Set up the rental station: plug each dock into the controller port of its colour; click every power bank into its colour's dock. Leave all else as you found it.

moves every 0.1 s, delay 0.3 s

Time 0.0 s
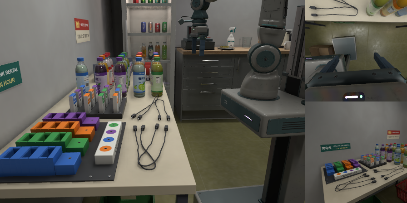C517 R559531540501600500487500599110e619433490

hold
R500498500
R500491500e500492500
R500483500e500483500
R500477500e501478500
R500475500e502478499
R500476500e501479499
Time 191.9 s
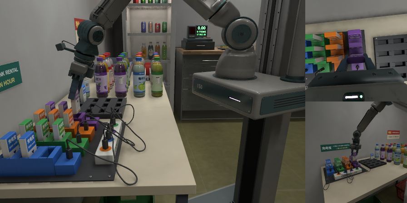C517 R432561453466594500498500600045e508446482

R500521500
R500519500
R500516500
R500514500
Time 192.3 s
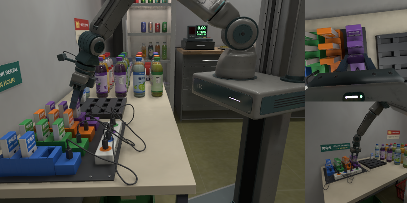C517 R432570453466594500498500600045e504450479

R500513500
R500506500
R500500501
R500498501
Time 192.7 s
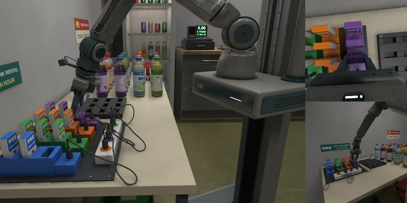C517 R432572453465594500498500600046e504451477

hold
R500498500
hold
R500498500500500499519
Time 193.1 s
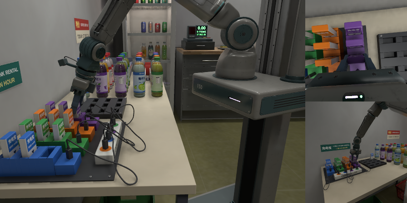C517 R432572453465594500498500600045e504450477

hold
hold
hold
R501498500
R501488500
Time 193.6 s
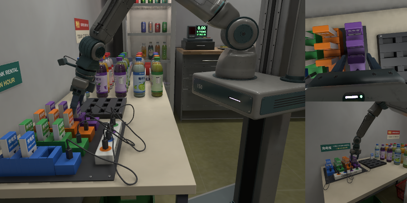C517 R431571453465594500498499600064e504450478

R500477501e509489512
R499474508
R496477517
R494485530
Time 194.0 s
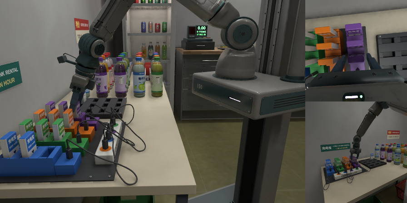C517 R432566453466594500498500600064e506448480

R491491541
R490496548
R489500550
R490501550e503511536
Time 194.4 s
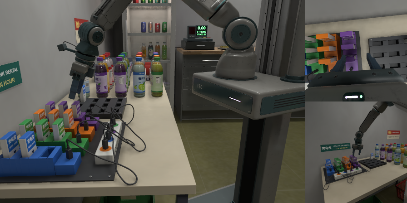C517 R429559465466594500498500600064e510445491

R490501550e504513536
R489501551e505514534
R489502550e504515532
R489502550e504516530
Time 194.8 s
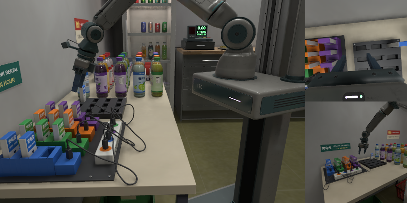C517 R425559487466594499498500600064e511450506

R490503550e504518528
R490505549e504520527
R491506547e503521524
R492506538e502519519
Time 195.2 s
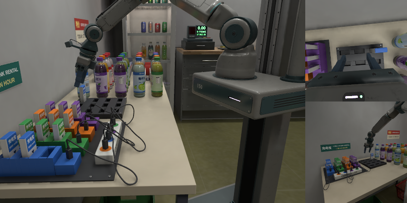C517 R421560508466594499498500600064e513457519

R494506527
R497503514
R499501504
hold
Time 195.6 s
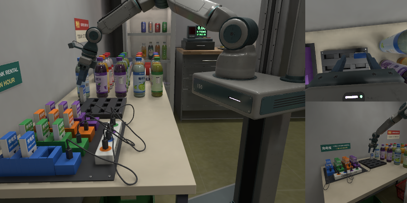C517 R417563525466594499498500600064e514465528

hold
hold
R500511500
R499522499
R499526499
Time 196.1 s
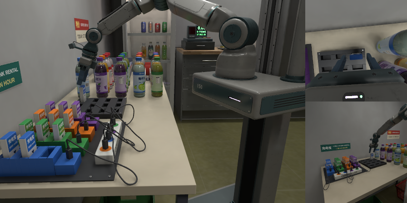C517 R417563526466594499498500600064e514466528

R500523500
R501514500
hold
hold
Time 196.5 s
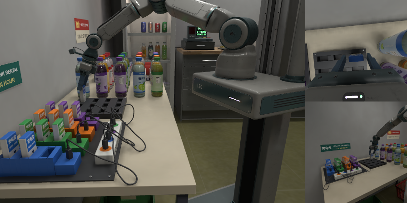C517 R417572526466594499498500600064e511471528

R500499500500500500460
R500500500500500500460
R500500500500500500460
R500500500500500500490
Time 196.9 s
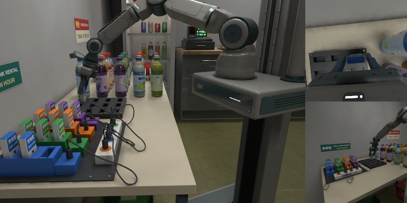C517 R417574526466594499498500600062e511472528

R500500500500500500490
R500500500500500500490
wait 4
R500487500
R501474498
R503469488
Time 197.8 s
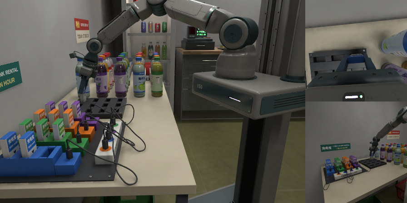C517 R417574526466594499498500600045e511472528

R505472475e506477490
R506477461e503475483
R508481453e501474477
R509483450
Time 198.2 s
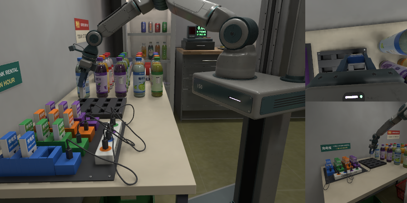C517 R418563521466594499498500600045e513463525

R510483450
R510482450
R509483449
R509484449e501484473
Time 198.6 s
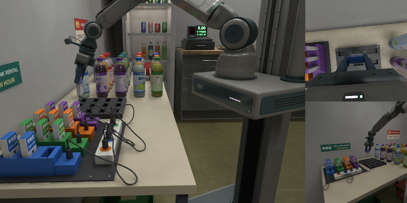C517 R421555500466594500498500600045e514452514

R508486449
R508488448
R507491447
R506493447
